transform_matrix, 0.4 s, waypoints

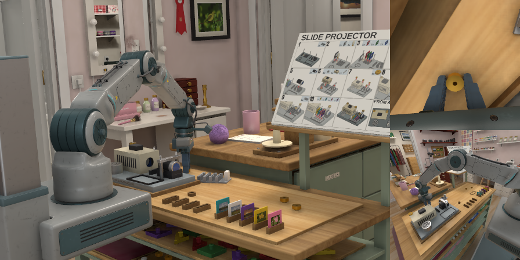R 693 230 23, 1 0 -100, -83 -55 -1, 25. Base. Camera -792 -1128 505, 74 65 -17, 65 -75 -5
matrix: 0.555 -0.832 0.005 0.693 -0.832 -0.555 0.002 0.230 0.001 -0.006 -1.000 0.023; gripper: 0.025
base: 0.000 0.000 0.000

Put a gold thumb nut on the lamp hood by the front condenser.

matrix: 0.648 -0.762 0.002 0.691 -0.762 -0.648 0.003 0.231 -0.001 -0.003 -1.000 0.047; gripper: 0.015
base: 0.000 0.000 -0.001
